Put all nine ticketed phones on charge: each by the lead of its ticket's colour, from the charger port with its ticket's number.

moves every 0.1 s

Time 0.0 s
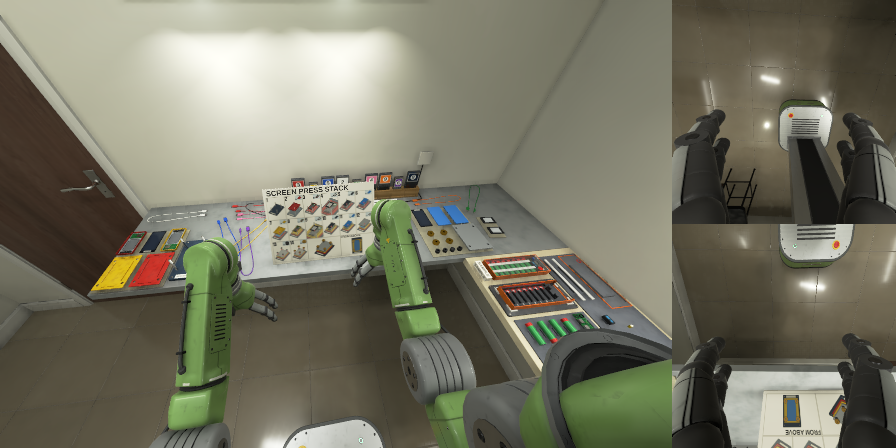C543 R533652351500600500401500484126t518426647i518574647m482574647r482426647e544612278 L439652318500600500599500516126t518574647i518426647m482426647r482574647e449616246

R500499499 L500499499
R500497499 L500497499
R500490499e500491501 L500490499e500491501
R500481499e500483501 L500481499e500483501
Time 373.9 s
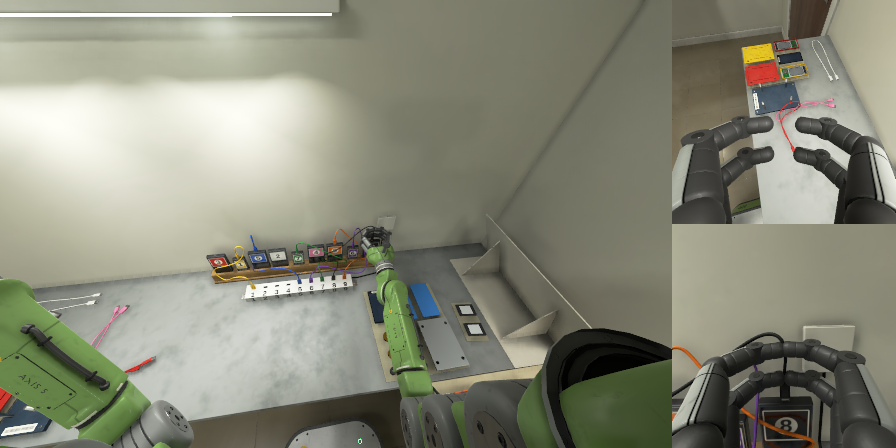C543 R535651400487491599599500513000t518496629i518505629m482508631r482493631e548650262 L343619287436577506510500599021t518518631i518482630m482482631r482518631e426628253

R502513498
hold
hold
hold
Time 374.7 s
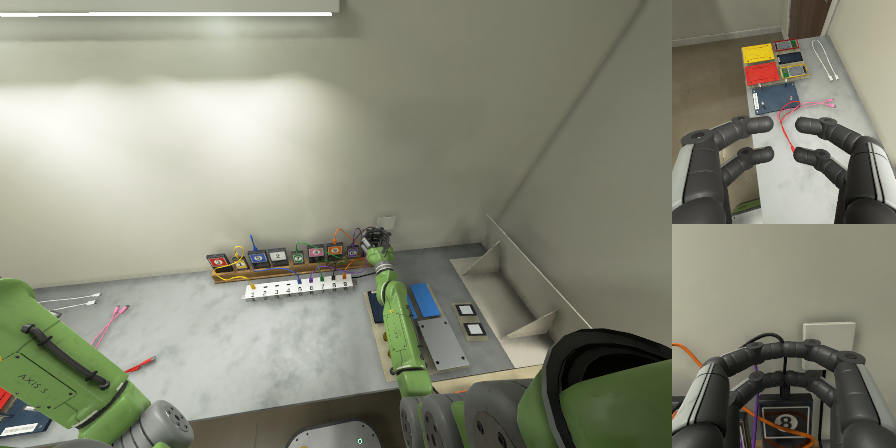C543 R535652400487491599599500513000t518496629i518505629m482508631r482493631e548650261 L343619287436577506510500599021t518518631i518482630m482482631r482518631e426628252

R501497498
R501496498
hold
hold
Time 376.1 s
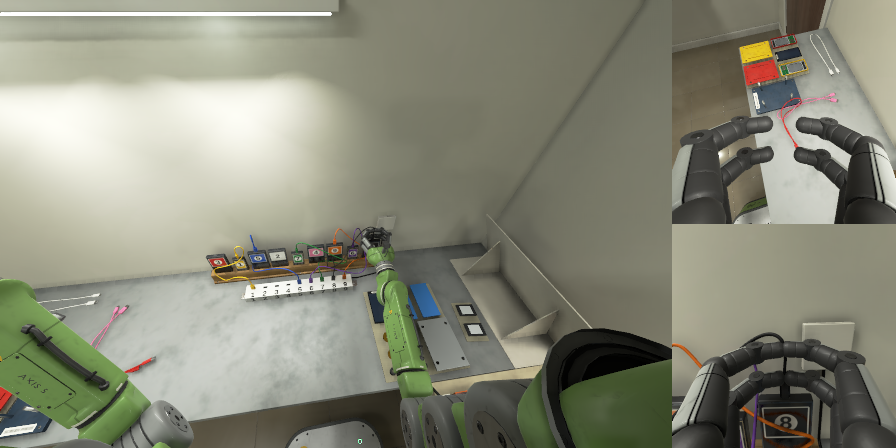C543 R535652399487491599599500513000t519496629i518505629m482508631r482493631e548650261 L343622287438578505517506598022t518519631i518481630m482481631r482519631e425628252

R500501497t500505496i500490493m500487491r500513491 L501518503485516496500
R501499488t500491501i500508501m500505499r500494499 L501522504482519495500
R504497478t500486501i500515501m500511499r500488499 L501524504481521494500
R508493467500499501500t500485502i500517502m500513500r500486500 L501523503482521495500
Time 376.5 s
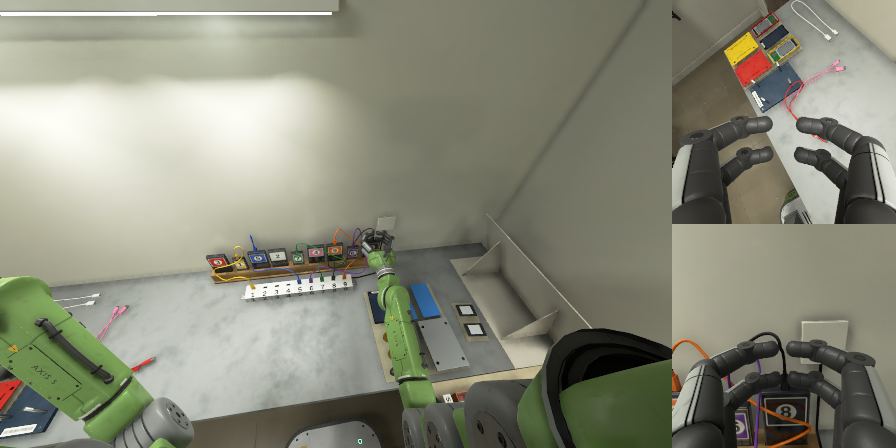C543 R536651394487491599599500513013t519485630i518513630m482514630r482486630e548650256 L344631289445584501544528585022t518519631i518481630m482481631r482519631e425629253

R513488461500498503500t500491501i500511501m500508501r500492501 L501521503483519495500
R522482458499498505500t500499500i500503500 L500521503484519495500
R533475458499498507500t500502500i500499500m500499500r500501500 L500523505483521495500
R542470463498500509500i500498500m500499500 L500526506483523494500
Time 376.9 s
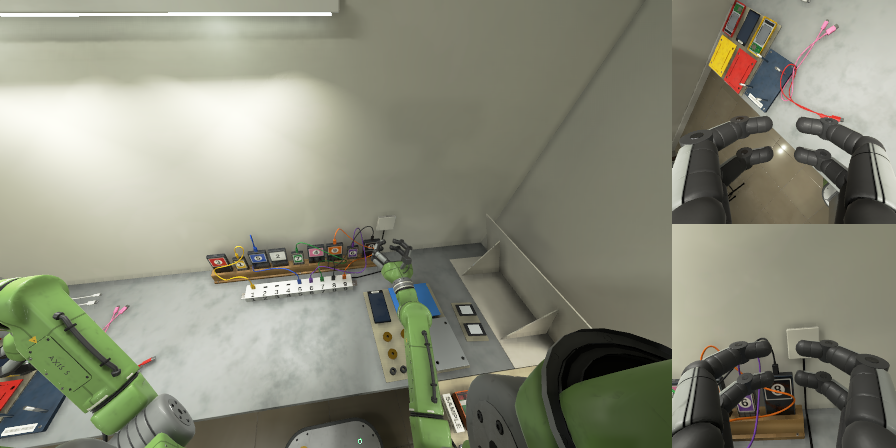C543 R544645379485492599599506516023t519481631i518520630m482519631r482481631e547650241 L343640291450587496565540564022t518519631i518481630m482481631r482519631e424630255

R547467471496502509500 L501526506483524494500
R551465478493504508500 L501527505483524493500
R553465482490506508500 L501526505484524493500
R555467483487509508500 L501526504485525494500
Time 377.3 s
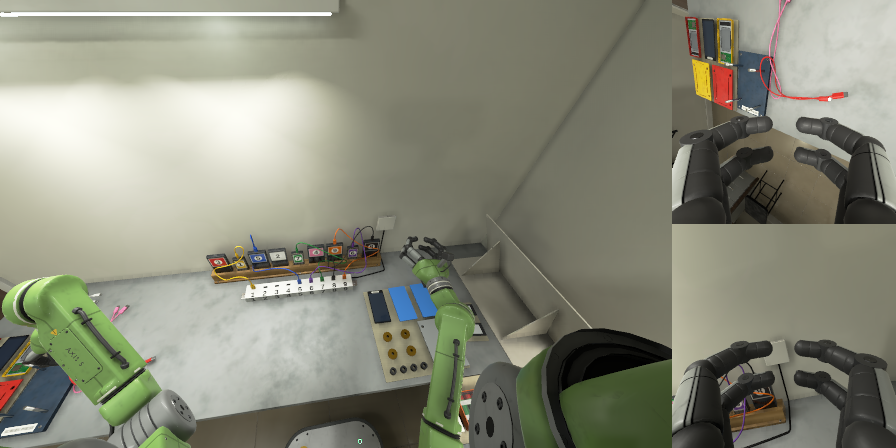C543 R567630368491502600598520508021t519482631i518518630m482518631r482482630e543646237 L344652293457590490587544523022t518519631i518481630m482481631r482519631e423632257

R556469483484512508500 L502525503485525494500
R556472480481515508500 L503525503485525494500
R554477477479518507500 L504525503486526493500
R550483474479521506500 L504526503486526493500
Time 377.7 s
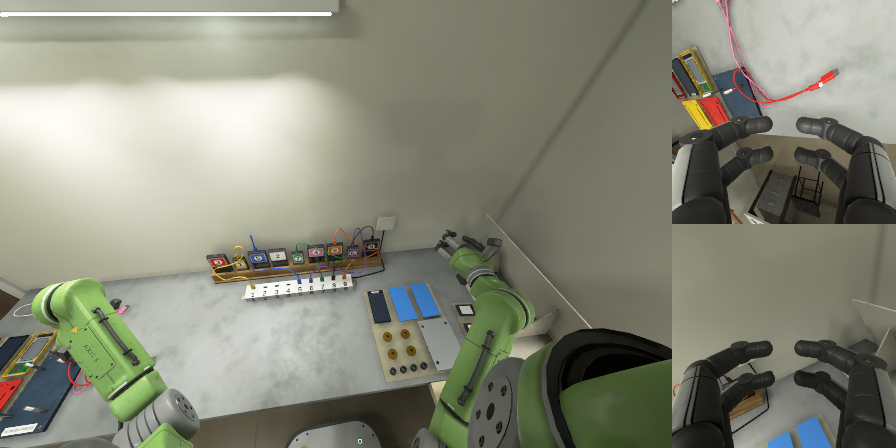C543 R587621361508525596595528485021t519482631i518518630m482518631r482482630e545642245 L344662295461591486592537486022t518519631i518481630m482481631r482519631e423634257

R546489473479522505500 L503525503487526493500
R543493472479523505500 L503525503487526493500
R540496474480524505500 L504525503488526493500
R539497475481525504500 L503525503488526494500
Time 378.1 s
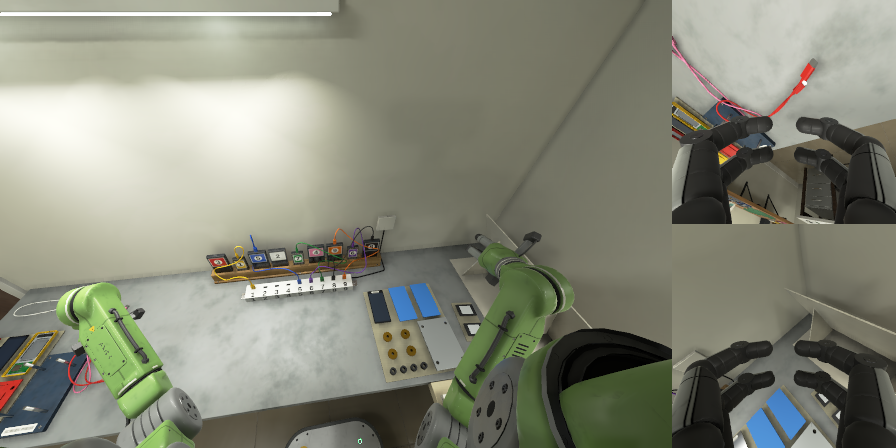C543 R608619348536555575580523444021t519482631i518518630m482518631r482482630e551636253 L346674296465592482580520443022t518519631i518481630m482481631r482519631e424636258

R538499477481525503500 L503526503488527494500
R538500479482525503500 L502524503489525494500
R538500481482525503500 L502520503491521495500
R535499484484522503500 L501515503493516497500
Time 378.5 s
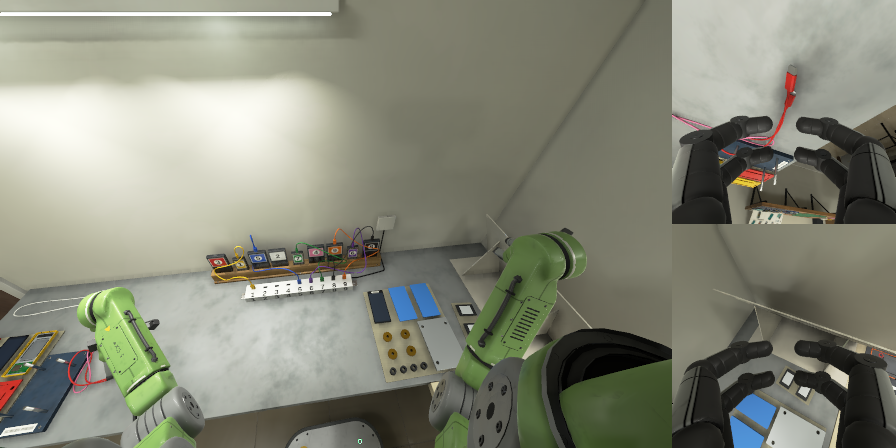C543 R624619338555572543554508416021t519482631i518518630m482518631r482482630e558628264 L346684298466592480558504419022t518519631i518481630m482481631r482519631e424637259

R530499488487519502500 L501510501495511498500
R524500490491512501500 L501505500497507499500
R519501491
R513500493499501500500 L501500499
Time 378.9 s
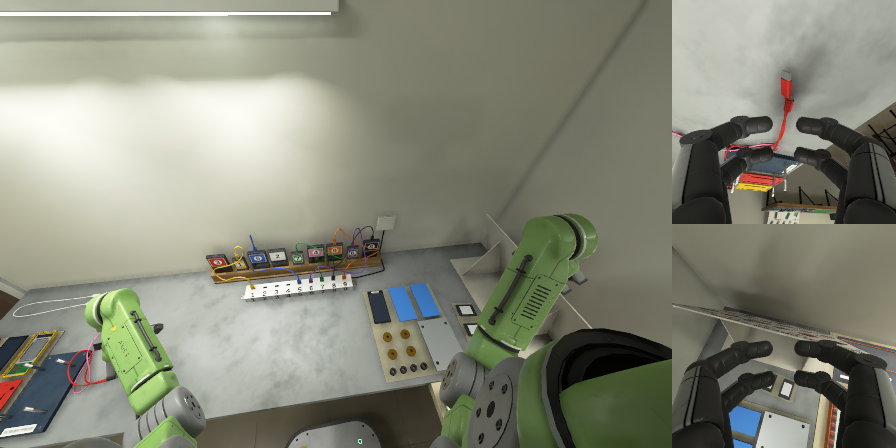C543 R634620334559577526541500409021t519482631i518518630m482518631r482482630e563623271 L346686298465591479551500414022t518519631i518481630m482481631r482519631e424638258

hold
R501499499
R500500500
hold
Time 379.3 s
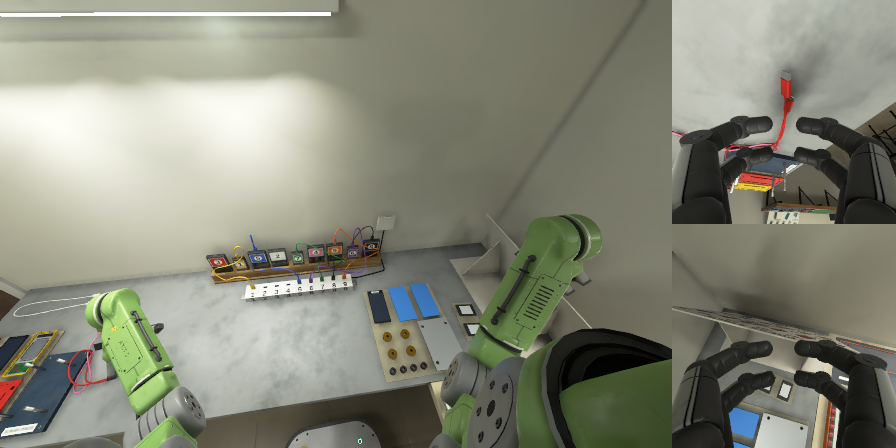C543 R635619334559576526541500409021t519482631i518518630m482518631r482482630e564623271 L347686298465591479551500414022t518519631i518481630m482481631r482519631e424638259

hold
L500499499
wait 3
L499500499
hold
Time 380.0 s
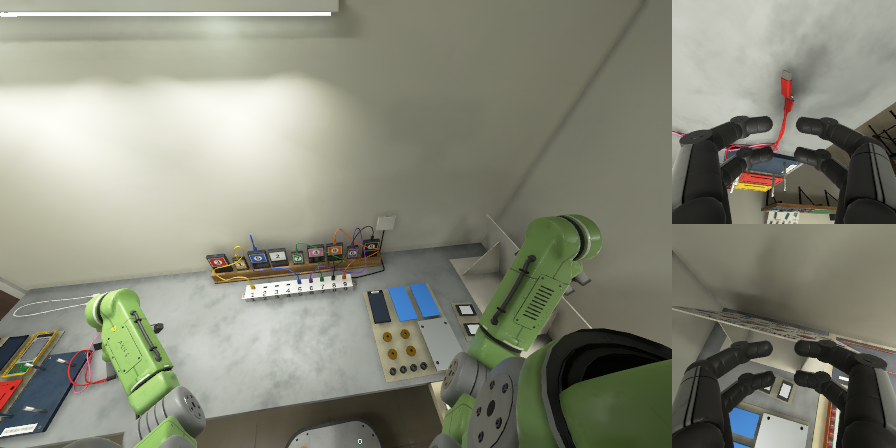C543 R635619334559576526541500409021t519482631i518518630m482518631r482482630e564623271 L346686298465591479551500414022t518519631i518481630m482481631r482519631e424638259

hold
hold
L503509500
L506519501
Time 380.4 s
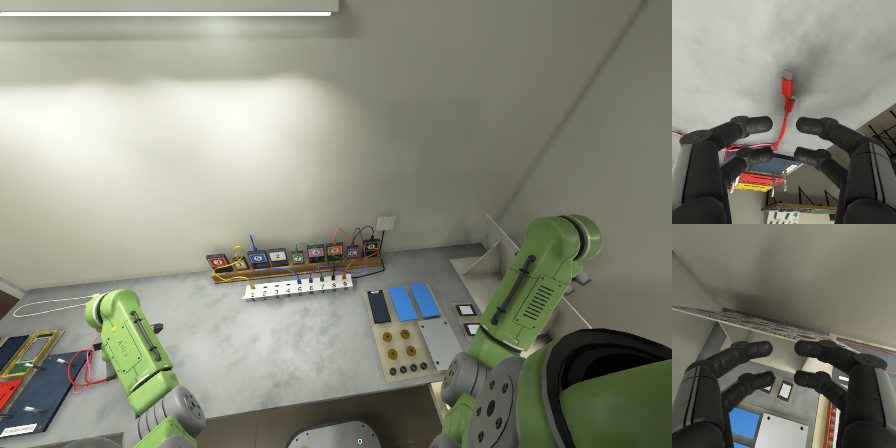C543 R635619334559576526541500409021t519482631i518518630m482518631r482482630e564623271 L346687298465591479551500414022t518519631i518481630m482481631r482519631e424638259

L508525501
L508523501
L505520500
L502515499
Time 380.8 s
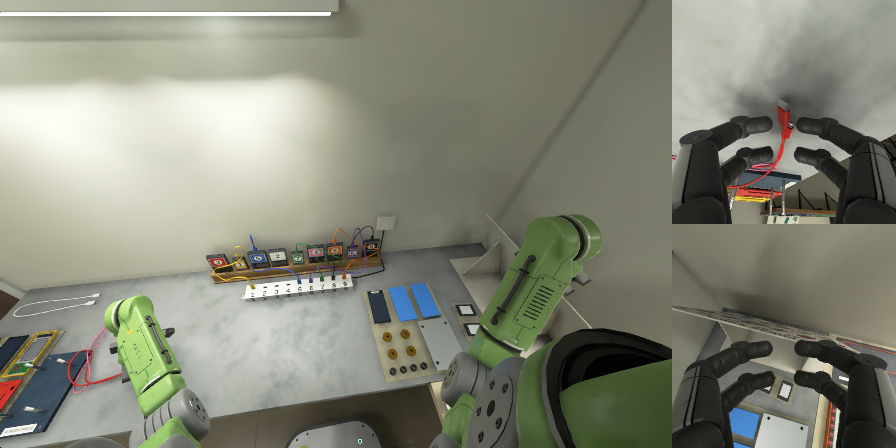C543 R635620334559576526541500409021t519482631i518518630m482518631r482482630e564623271 L349697299465591479551500414022t518519631i518481630m482481631r482519631e426640258

L501510499
L501507499
L500504499
Li500500501
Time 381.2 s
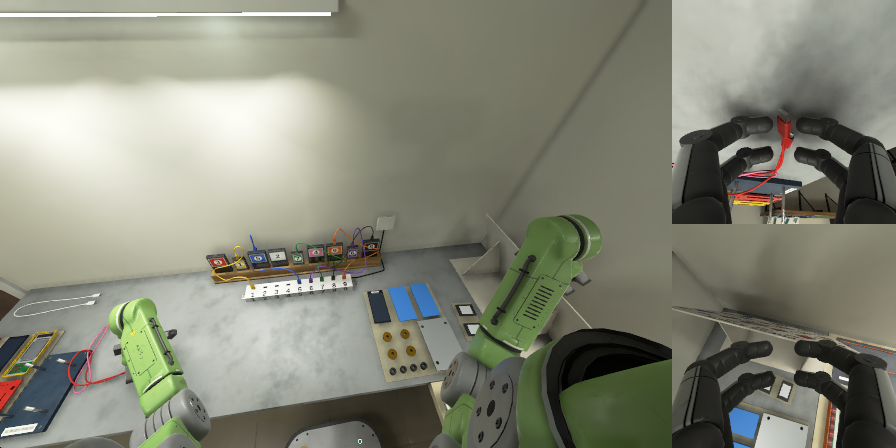C543 R635620334559576526541500409021t519482631i518518630m482518631r482482630e564623271 L349700299465591479551500414022t518519630i518481630m482481631r482519631e426640258

L501503499t500500501
Lt500498501i500502501m500503500r500497500
Lt500496501i500504501m500505500r500495500
Lt500496501i500504501m500505500r500495500
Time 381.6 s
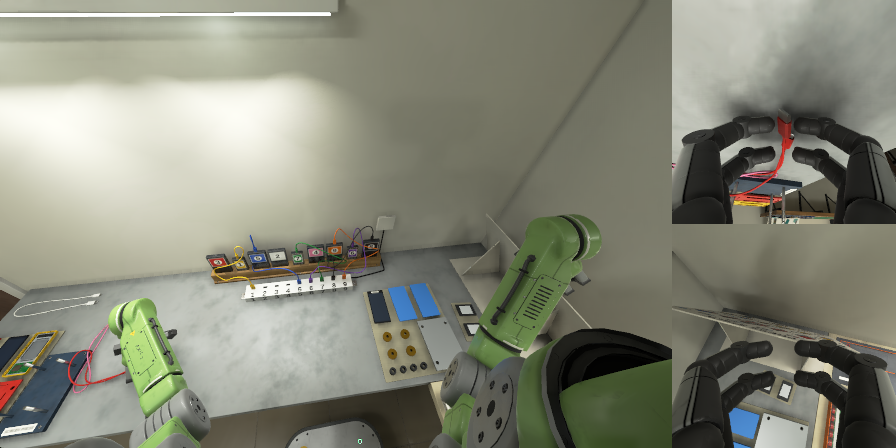C543 R635620334559576526541500409021t519482631i518518630m482518631r482482630e564623271 L349700299465591479551500414016t518516630i518484630m482484631r482516631e426640258

Lt500497501i500504501m500505500r500495500
Lt500498501i500504501m500505500r500495500
Lt500498501i500504501m500505500r500495500
Lt500497501i500504501m500505500r500495500
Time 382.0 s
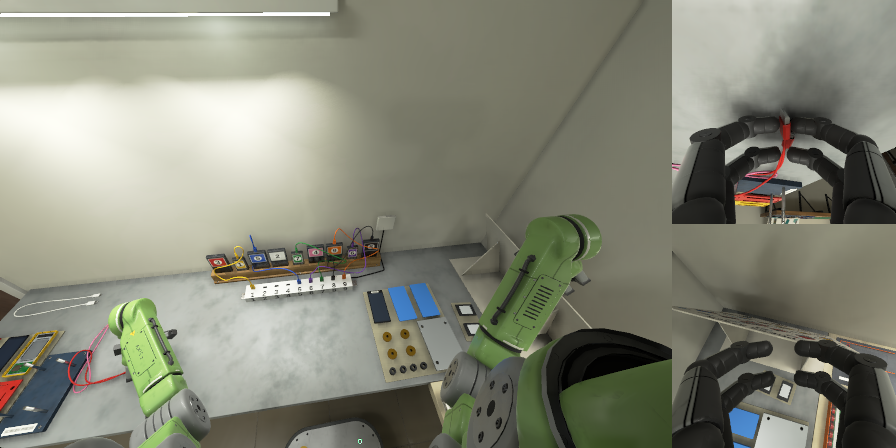C543 R635620334559576526541500409021t519482631i518518630m482518631r482482630e563623271 L349700299465591479551500414008t518513630i518488630m482490631r482510631e426640258

Lt500497501i500504501m500505500r500495500
Lt500500501i500501501m500505500r500495500
Lt500497498i500506497m500506496r500494496
Lt500488492i500520486m500519485r500481485
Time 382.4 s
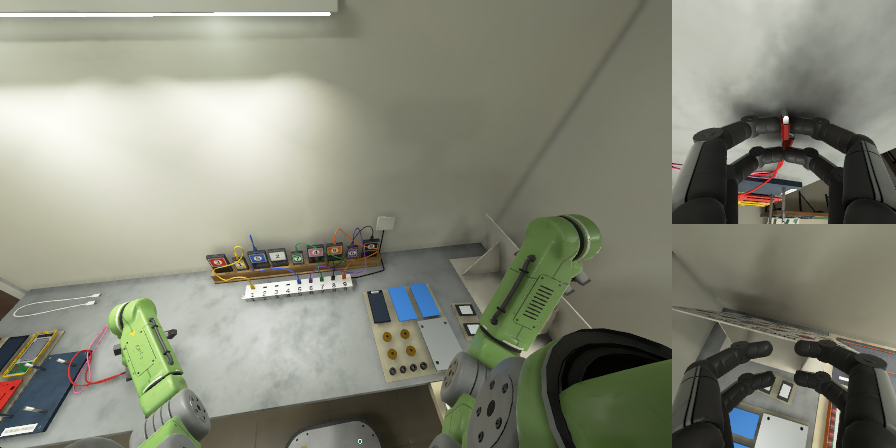C543 R635620334559576526541500409021t519482631i518518630m482518631r482482630e564623271 L349700299465591479551500414004t518511629i518490629m482494630r482506630e426640258

Lt500480485i500530474m500529472r500471472
Lt500479483i500532471m500531469r500469469
Lt500477483i500533471m500531470r500469470
Li500533470
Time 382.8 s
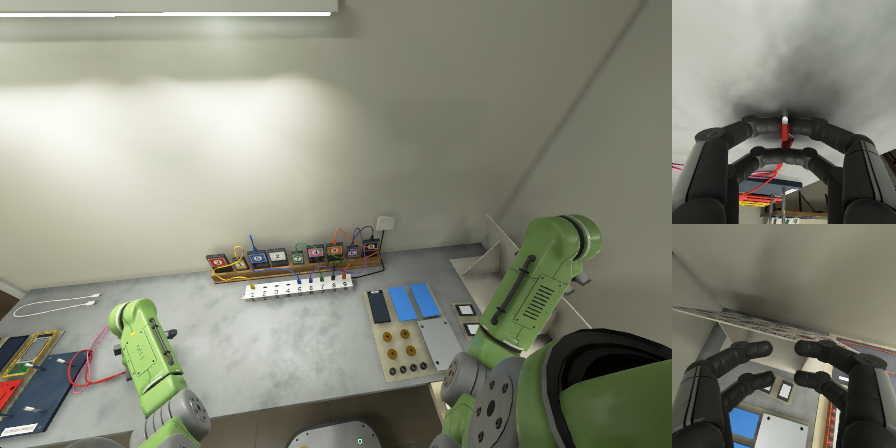C543 R635620334559576526541500409021t519482631i518518630m482518631r482482630e564623271 L349700299465591480551500414003t518509629i518490630m482495629r482505629e426640258

Lt500478482
Li500534468
hold
L500500498
L500497498
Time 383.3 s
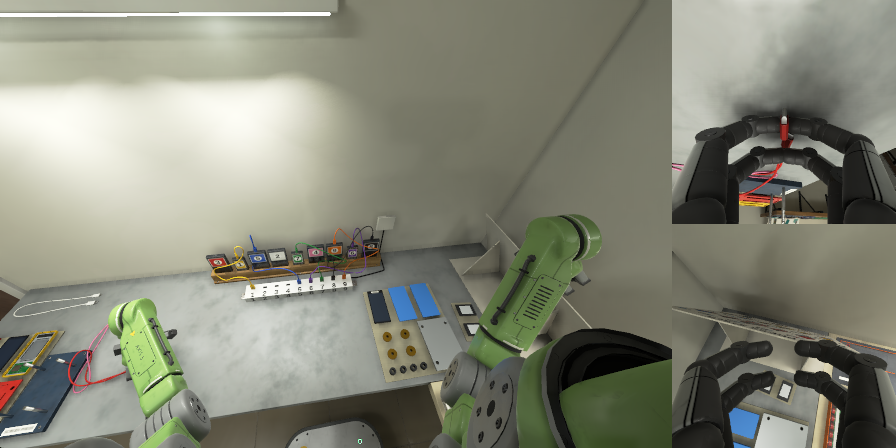C543 R635620334559576526541500409021t519482631i518518630m482518631r482482630e564623271 L349699299465591479551500414003t518509629i518490630m482495629r482505629e426640258

L500491498
L500484500t500480484i500531472m500529474r500472475
L502481504500499500500t500484488i500527478m500525480r500475481
L503482511500497500500t500487491i500523483m500521485r500480485
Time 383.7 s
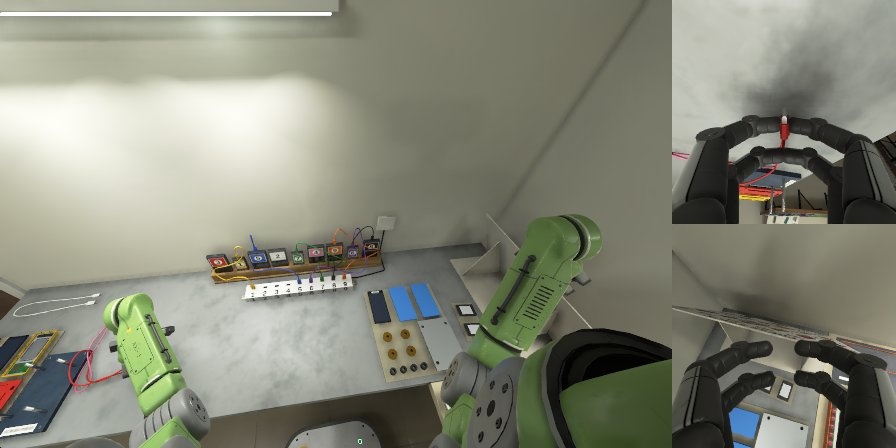C543 R635619334559576526541500409021t519482631i518518630m482518631r482482630e564623271 L350695300465591479551500414003t518509630i518491630m482495629r482505629e426639258

L505489517500496500500t500490493i500519487m500516489r500484489
L505495522500495500500
L506499525500494500500
L506500524500493500500
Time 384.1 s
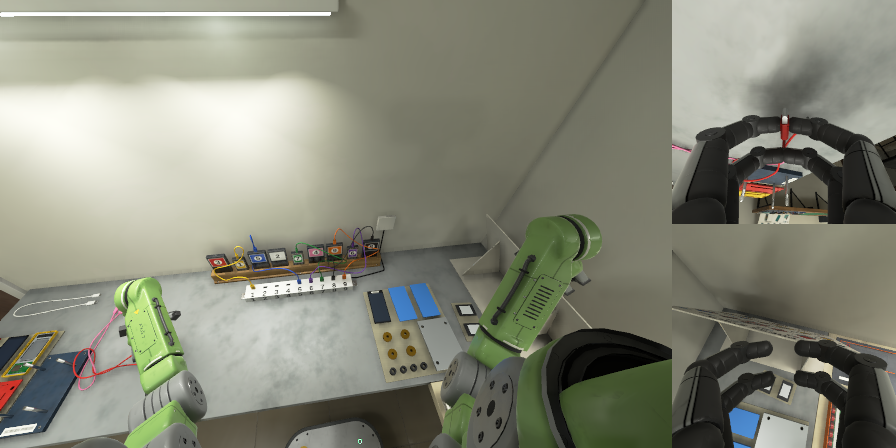C543 R635620334559576526541500409021t519482631i518518630m482518631r482482630e564623271 L352692310467591476558500419003t518510630i518491630m482495629r482505629e423636265

L506504521500494499500
L505508517501495499500
L503512510501497500500
L502515503500498500500
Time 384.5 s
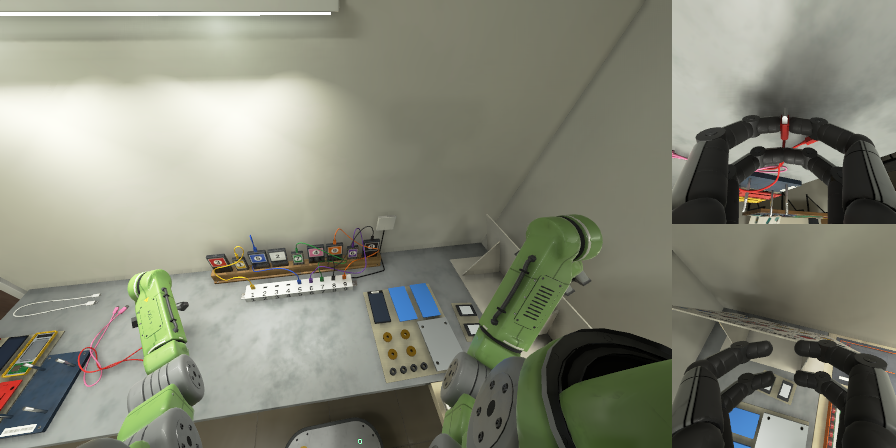C543 R635620333559576526541500409021t519482631i518518630m482518631r482482630e564623271 L353696316469591474563500423003t518510630i518491630m482495629r482505629e421632271

L501513499
L500508499
L500504499
hold
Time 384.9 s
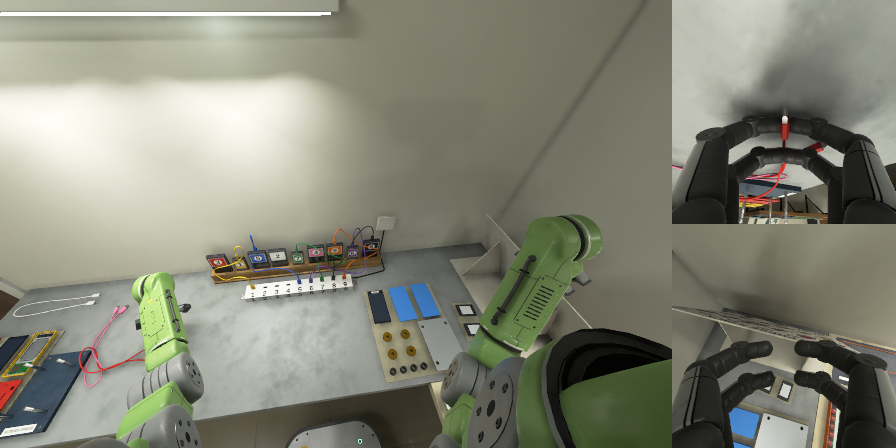C543 R635619334559576526541500409021t519482631i518518630m482518631r482482630e564623271 L353699316469591474564499423003t518510630i518491630m482495629r482505629e420632272

hold
hold
Lt500493496i500513492m500511493r500489493
Lt500498499i500503499m500503499r500497499
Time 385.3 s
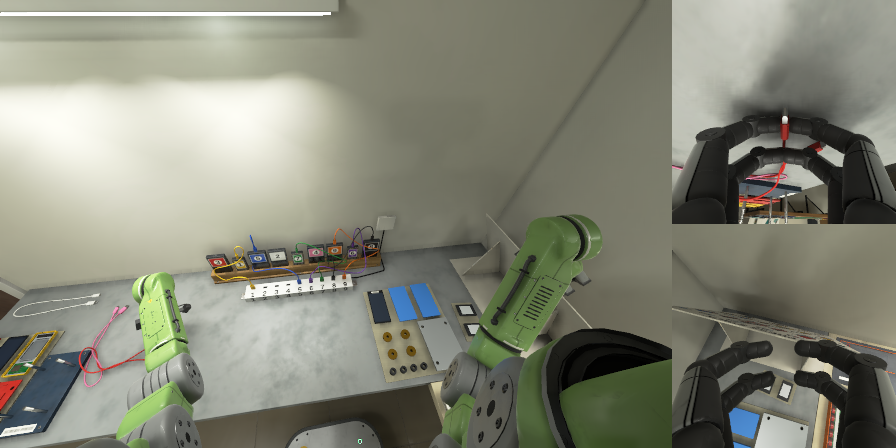C543 R635619334559576526541500409021t519482631i518518630m482518631r482482630e564623271 L353699316469591474564499423003t518510630i518491630m482495630r482505629e420632272

Lt500501500i500499500m500499500r500501500
Lt500502500r500501500
Lt500502499i500498499m500499499r500501499
Lt500502499i500498499m500498499r500502499
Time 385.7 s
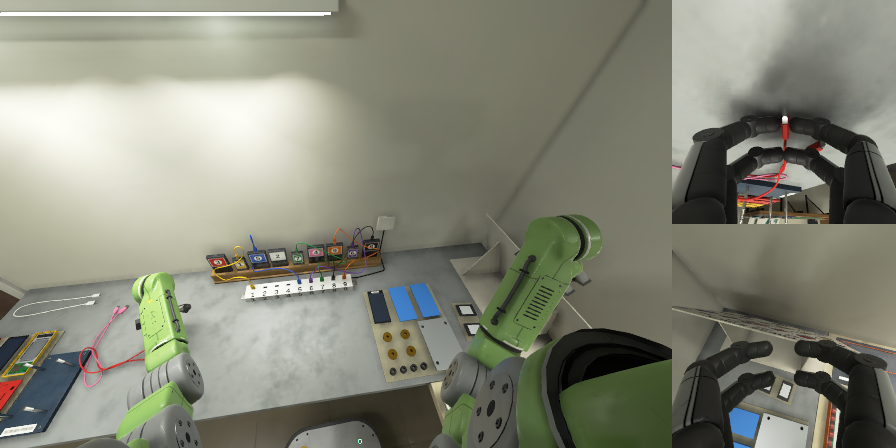C543 R635619334559576526541500409021t519482631i518518630m482518631r482482630e564623271 L353699316469591474564499423008t518512630i518489630m482493630r482507630e420632272

Lt500507500i500493500m500491500r500508500
Lt500508501i500492501m500489501r500511501
Lt500505501i500494500
Li500497500
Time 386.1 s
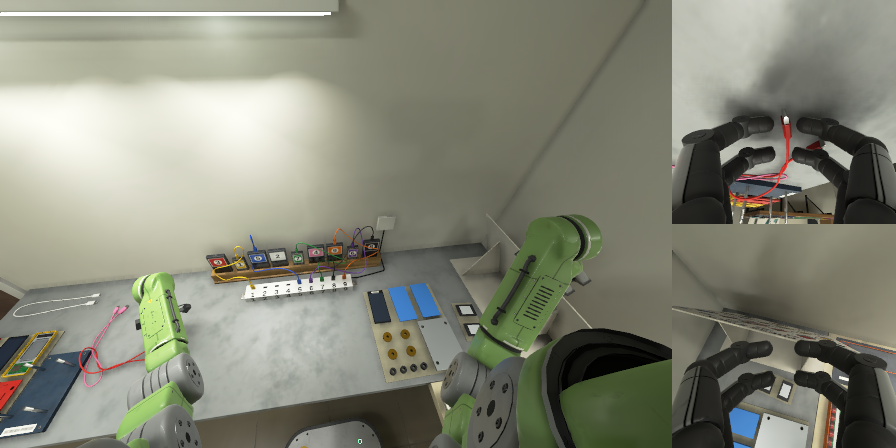C543 R635619334559576526541500409021t519482631i518518630m482518631r482482630e564623271 L353699316469591474564499423022t518520630i518482631m482483631r482517630e420632272

hold
Lm500499500
L500497499
L500491499
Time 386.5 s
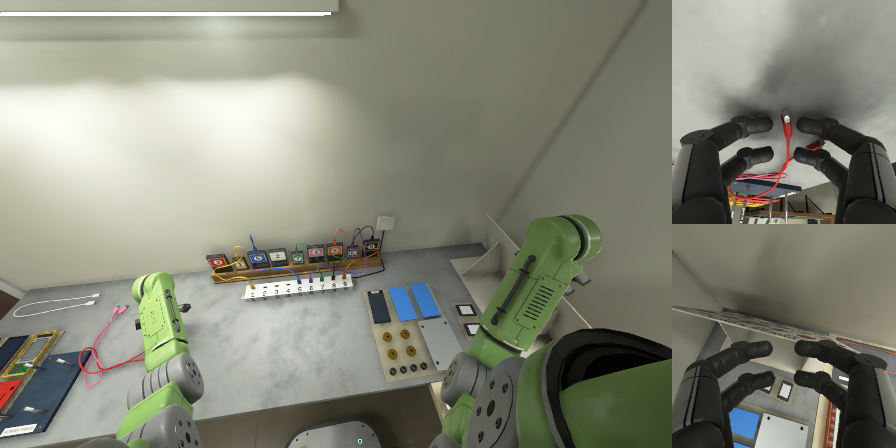C543 R635619334559576526541500409021t519482631i518518630m482518631r482482630e564623271 L353698316469591474564499423022t518519631i518481631m482481631r482519631e420632272

L500482499
L501470499
L501465499
L500477499
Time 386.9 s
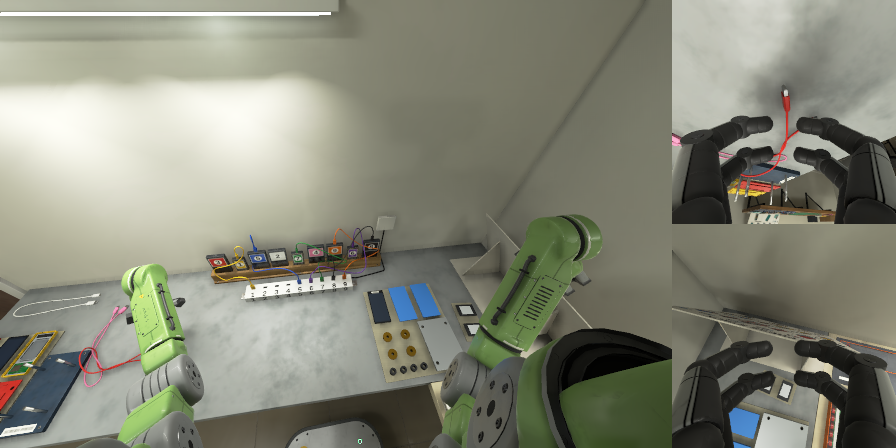C543 R635619334559576526541500409021t519482631i518518630m482518631r482482630e564623271 L353687316469591474564500423022t518519631i518481631m482481631r482519631e421632271

L500492499500500500500
hold
hold
hold
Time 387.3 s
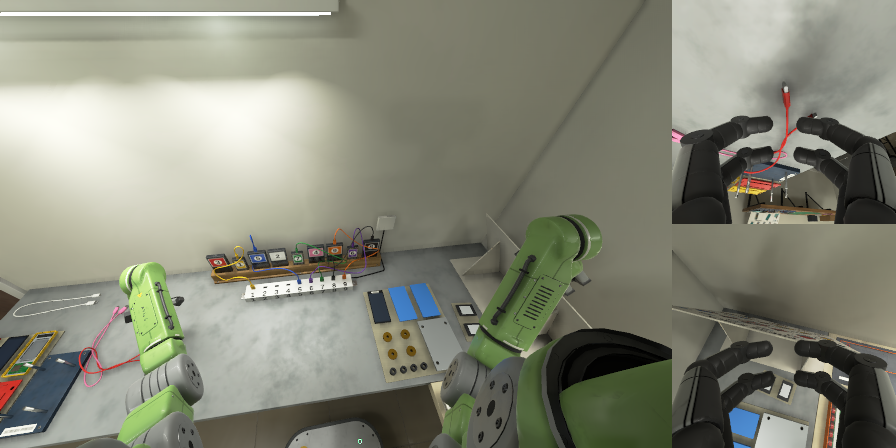C543 R635620334559576526541500409021t519482631i518518630m482518631r482482630e564623271 L353687316469591474564500423022t518519631i518481631m482481631r482519631e421631271

L500499499499504498500t500498500i500501500m500501500r500499500
L500499499498510497500t500498499i500503499m500503499r500497499
L499498498497517494500t500494497i500509496m500509496r500492496
L499499497496522492500t500499499i500502499m500502499r500498499
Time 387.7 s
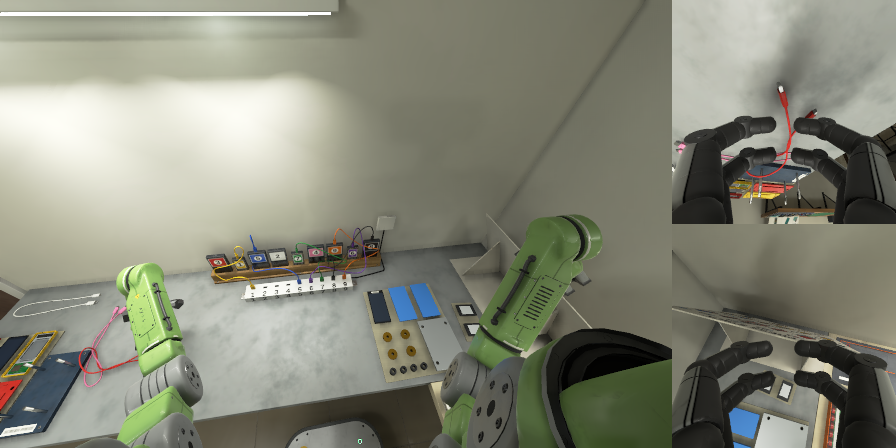C543 R635620334559576526541500409021t519482631i518518630m482518631r482482630e564623271 L353686316470592476549493413013t518515629i518486629m482486629r482514628e421631271

L498498497495526491500t500496498i500506497m500507497r500494497
L498499496495528491500t500502502i500497502m500496502r500503502
L498498497495529491500
L498499497495530491500
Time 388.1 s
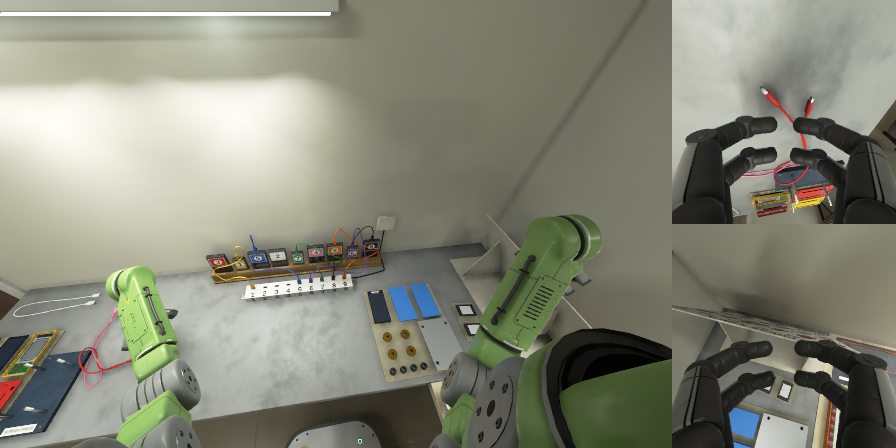C543 R635619334559576526541500409021t519482631i518518630m482518631r482482630e564623271 L352686315474594481510483402016t518516630i518485630m482484630r482515630e420632269

L498498497495530491500i500498501m500498501
L498499497495530491500r500501501
L498498497496530492500
L498498497496530492500
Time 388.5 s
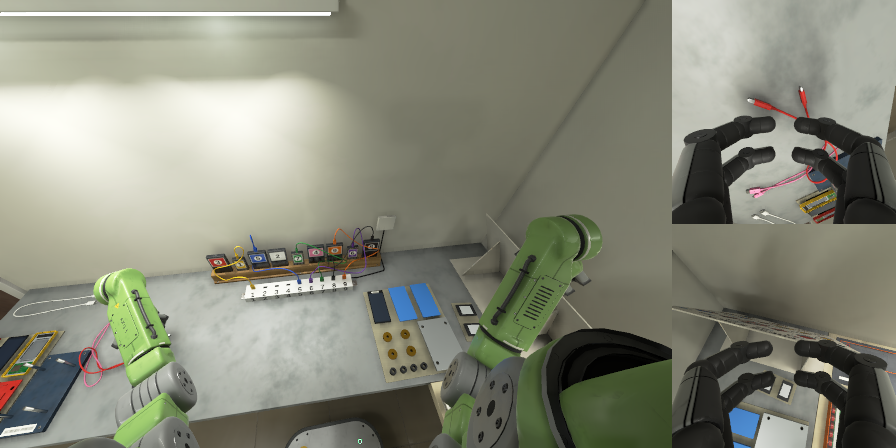C543 R635619334559576526541500409021t519482631i518518630m482518631r482482630e564623271 L352686314478596485466478409018t518517631i518484630m482483630r482517631e419632268

L498499496496530492500
L498499497497530492500
L498499497497530493500
L499498497497531493500
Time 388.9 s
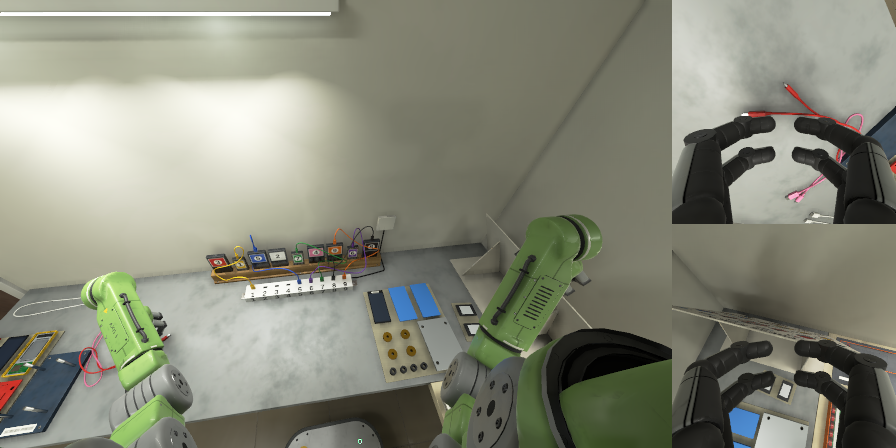C543 R635619334559576526541500409021t519482631i518518630m482518631r482482630e564623271 L351686313483598489429480433018t518517631i518484630m482483630r482517631e417632267

L499498497497531494500
L498498497498531494500
L498499497498531494500
Re500499501 L498499497499531494500e495503499
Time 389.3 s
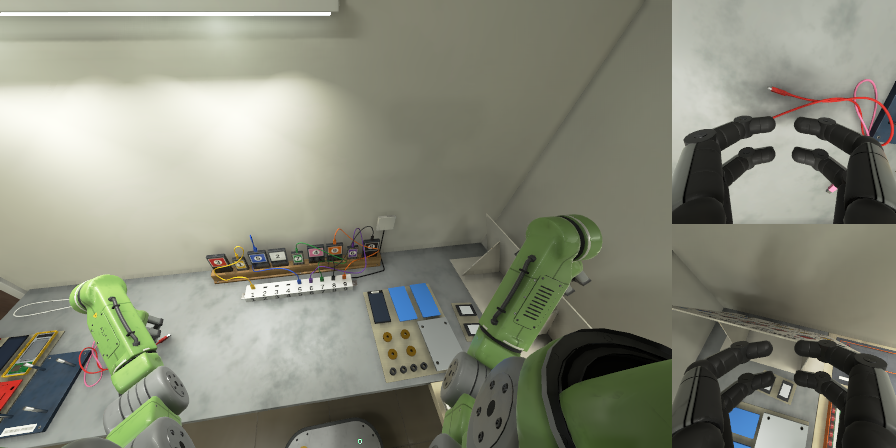C543 R635619334559576526541500409021t519482631i518518630m482518631r482482630e564623271 L350685312487599492405485471018t518517631i518484630m482483630r482517631e415631266

L498499497499531495500
L498498496499531495500
L498497497499531495500
L499498497499531495500
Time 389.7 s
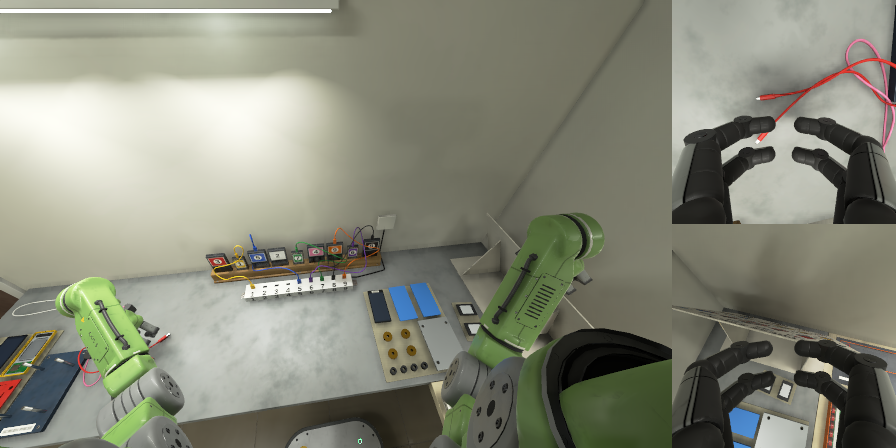C543 R635619334559576526541500409021t519482631i518518630m482518631r482482630e564622271 L349684312492600496401493515018t518517631i518484630m482483630r482517631e413631265

L499499497500531496500
L498499497500531496500
L498498497501531496500
L498498497501530496500
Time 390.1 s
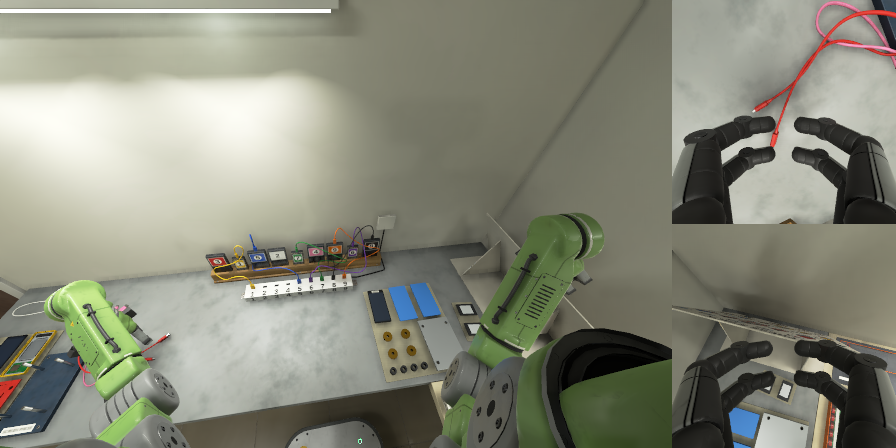C543 R635619334559576526541500409021t519482631i518518630m482518631r482482630e564622271 L349684311497600499417498556018t518517631i518484630m482483630r482517631e411631265

L499499497501527497500
L499499498500522498500
L500499498500516498500
L500499498500511499500
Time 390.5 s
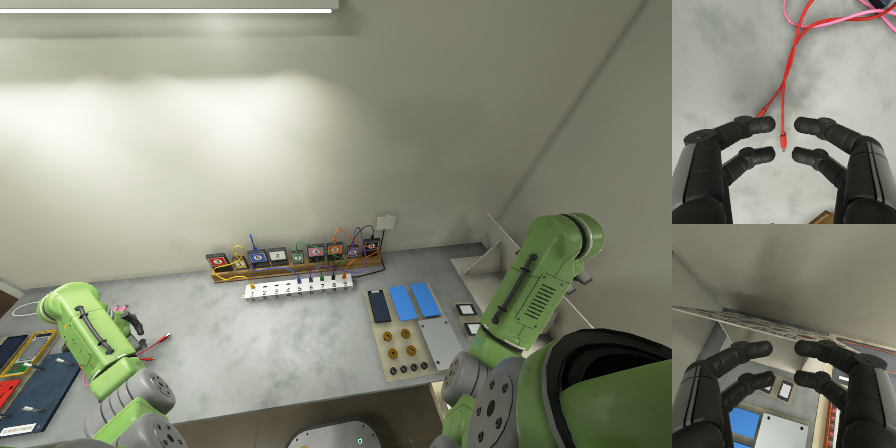C543 R635619334559576526541500409021t519482631i518518630m482518631r482482630e564622271 L348684310500600500436500577018t518517631i518484630m482483630r482517631e410630264

L500499498501506499500
hold
L501499499500500500500
hold
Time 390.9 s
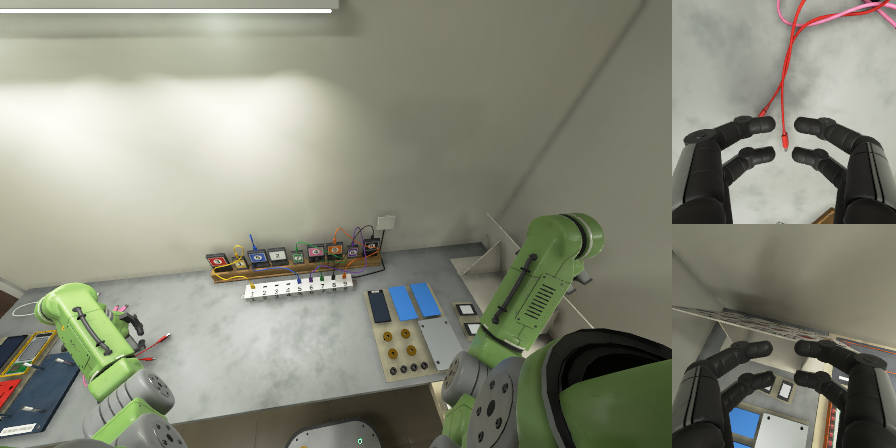C543 R635618334559576526541500409021t519482631i518518630m482518631r482482630e564622271 L348684310500600500439500579018t518517631i518484630m482483630r482517631e410630264

L501501500t500497500i500502500m500502500r500498500
L502510501500498500500t500496498i500505498m500505498r500495497
L503519503500497500500t500498500i500502500m500502500r500498500
L503523503500496500500t500497499i500505498m500505498r500494498
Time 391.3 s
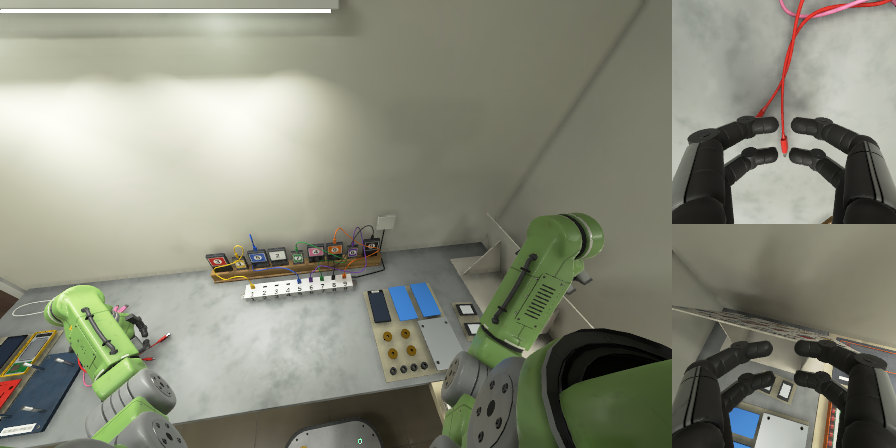C543 R635619334559576526541500409021t519482631i518518630m482518631r482482630e564622271 L349689311500600500437501577011t518514630i518487630m482486630r482514630e410631265

L502522502500497501500t500500501i500499501m500499501r500501501
L501519501500498501500t500501501
L501516500
L501512499
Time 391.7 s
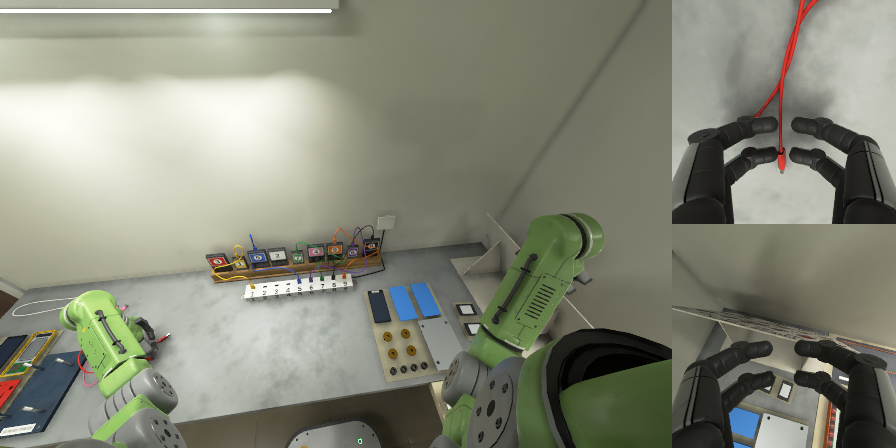C543 R635619334559576526541500409021t519482631i518518630m482518631r482482630e564622271 L349697312500600499435501576012t518514631i518486630m482486630r482514630e410632265

L501509499501500500500
L500506499
L501504499
L501502499
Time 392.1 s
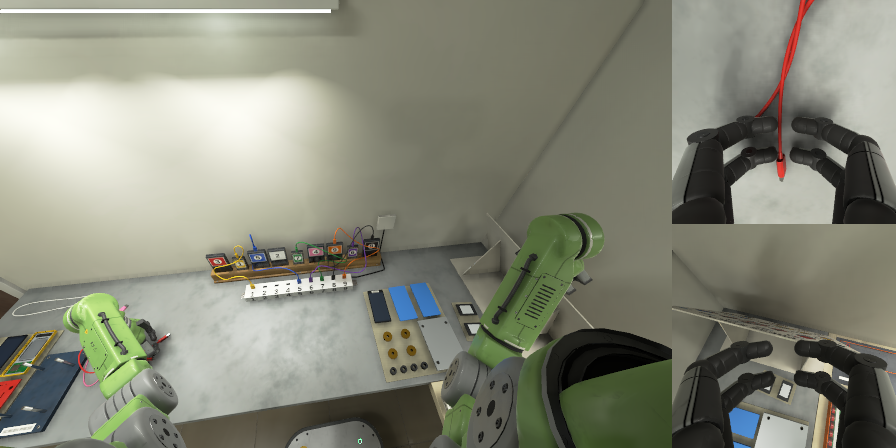C543 R635619334559576526541500409021t519482631i518518630m482518631r482482630e564622271 L349699312500600500435500576013t518515631i518486630m482486630r482514630e410632265

hold
Li500499501
Lt500497500i500501501m500503500r500498500
Lt500494500i500504501m500505500r500496500
Lr500495500
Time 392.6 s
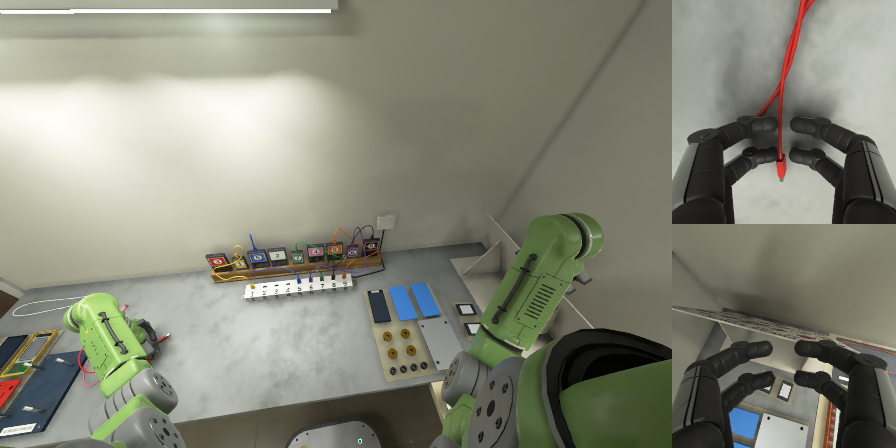C543 R635619334559576526541500409021t519482631i518518630m482518631r482482630e564622271 L349699312500600499435500576009t518512631i518487630m482488631r482513630e410632265

Lt500496500i500504500m500505500r500495500
Lt500496500i500505500m500505500r500495500
Li500504500m500505500r500495500
Lt500496500i500504501m500504500r500496500
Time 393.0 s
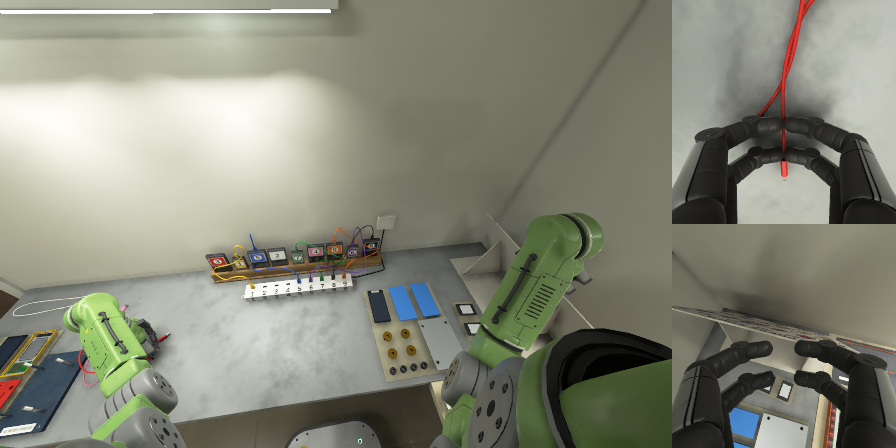C543 R635619334559576526541500409021t519482631i518518630m482518631r482482630e564622271 L349699312500600499435500576000t518506631i518492630m482492631r482508631e410632265

Li500504501m500500499r500500499
Lt500495499i500505500
Lt500494498i500506499r500501499
Lt500495496i500507496m500506497r500494497
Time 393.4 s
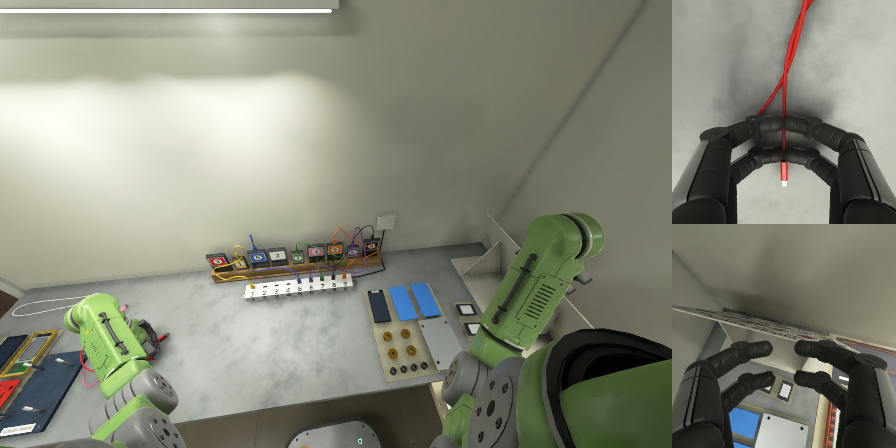C543 R635618334559576526541500409021t519482631i518518630m482518631r482482630e564622271 L349700312500600500435500576000t518506633i518493632m482492630r482508630e410632265

Lt500495495
Lt500494495i500508495m500507497r500493497
Lt500493495i500509495r500492497
Lm500508496r500491496
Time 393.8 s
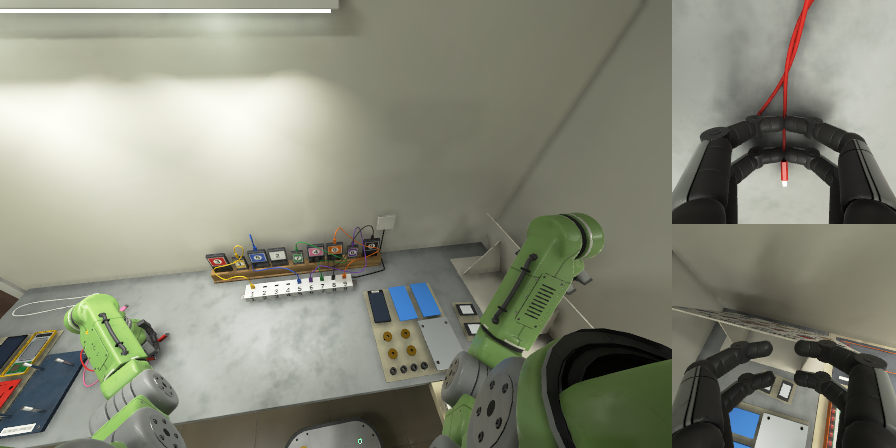C543 R635619334559576526541500409021t519482631i518518630m482518631r482482630e564622271 L349700312500600500435500576000t518506633i518493632m482493631r482508631e410632265

Lt500492494i500510494m500509495r500491495
Li500511493m500510494r500490494
Lt500491493m500511493r500489493
L501498499i500512492m500512493
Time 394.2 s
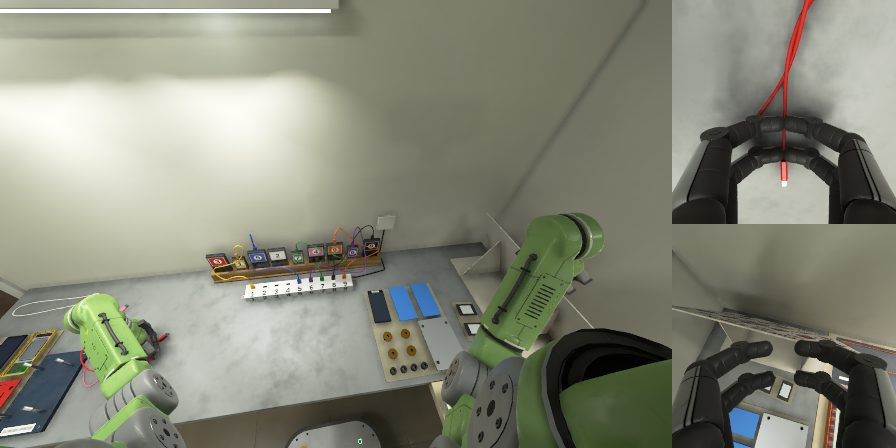C543 R635619334559576526541500409021t519482631i518518630m482518631r482482630e564622271 L349700312500600500435500576000t518506633i518493632m482493631r482508631e410632265

L500494499t500490492i500513491m500513492r500488492
L500489500i500514491r500487492
L500483500t500489492i500515490m500514491r500486491
L500480499m500515491
